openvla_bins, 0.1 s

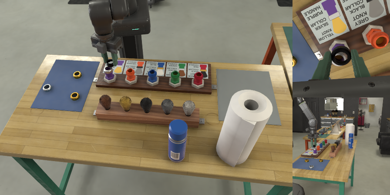R -146 -149 1030, 5 63 77, 89 33 -33, 35. Camera 1566, -6 -64 -77

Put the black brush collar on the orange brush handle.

144 132 125 127 120 118 63
